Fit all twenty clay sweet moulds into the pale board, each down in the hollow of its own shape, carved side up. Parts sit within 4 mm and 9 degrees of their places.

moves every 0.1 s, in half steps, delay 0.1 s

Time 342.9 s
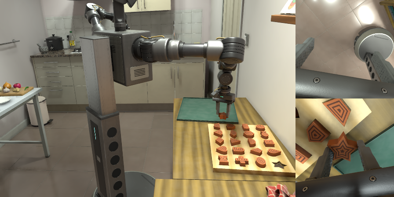C520 R598651566500600501423499564047e587552514 L450594758500600500558500419110e395504737

R530498396498504500500
R532500396500504500500
R533500394500504500500
R533500394
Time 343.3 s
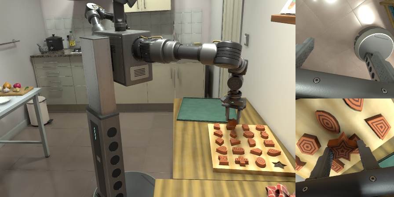C520 R605651544500600500425499566047e577554498 L450594758500600500558500419110e395504737

R533500394498504498500
R531500394498504498500
R531498392498504500500
R533498394500504500500
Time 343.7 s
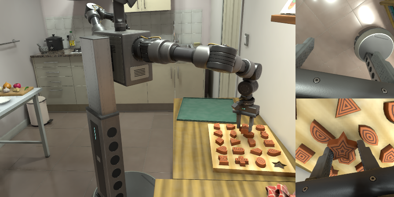C520 R612651521500600500426500568047e568555488 L450594758500600500558500419110e395504737

R532500396500504500500
R532500396498504500500
R532500396498504500500
R533502394498504498500
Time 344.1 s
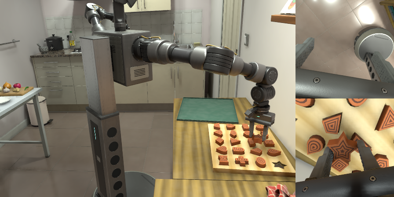C520 R619651498499600501428499570047e565556486 L450594758500600500558500419110e395504737

R532504396498504498500
R528508411498504500500
R522512431498504500500
R516516452
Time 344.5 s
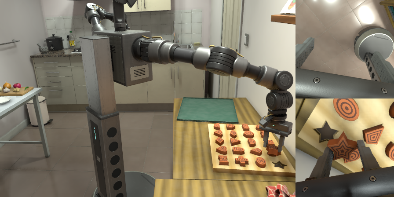C520 R625652476500600501431499572047e570558491 L450594758500600500558500419110e395504737

R511516473
R504510487
hold
R500500500
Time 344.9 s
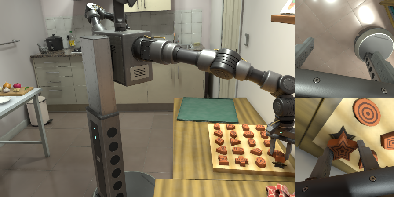C520 R628655469500600500431500573047e575562497 L450594758500600500558500419110e395504736

hold
R500502502
R500514500
R500528500
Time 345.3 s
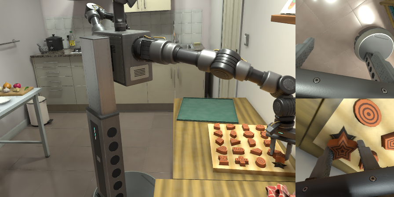C520 R628655469500600500431500573047e575562497 L450594758500600500558500419110e395504737

R500530500
R500526500
R500518500
R500512500
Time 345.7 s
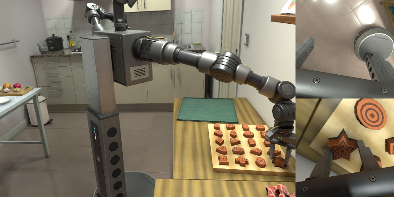C520 R628661469500600500431500573047e576566498 L450594758500600500558500419110e395504736

hold
hold
R500500500
hold
R500500500500500500510
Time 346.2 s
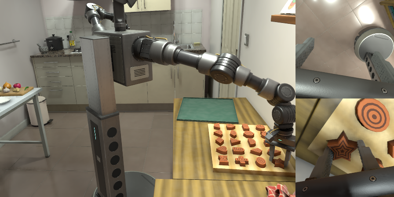C520 R628663469500600500431500573047e576567499 L450594758500600500558500419110e395504737

hold
hold
hold
R500496500
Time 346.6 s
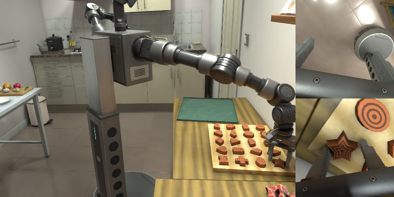C520 R628663469500600500431500573057e576567499 L450594758500600500558500419110e395504737

R500478500
R500456500
R496434501
R493420503
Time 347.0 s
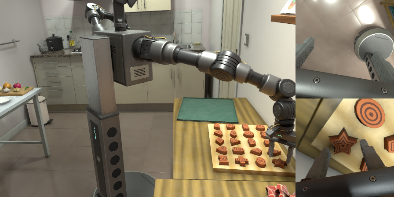C520 R628656469500600500431500573057e576564498 L450594758500600500558500419110e395504737

R491420507
R488430508
R486448510
R486470508
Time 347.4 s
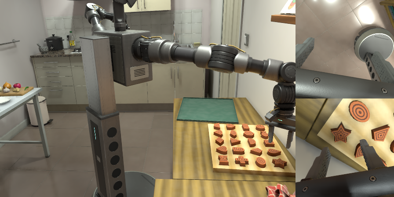C520 R626640470500600500431500573057e571555491 L450594758500600500558500419110e395504737

R493486505
hold
R500500500
hold
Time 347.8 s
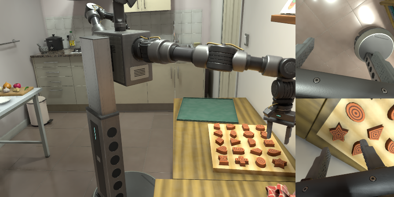C520 R625637471500600500431500573057e569554489 L450594758500600500558500419110e395504737

hold
hold
hold
hold
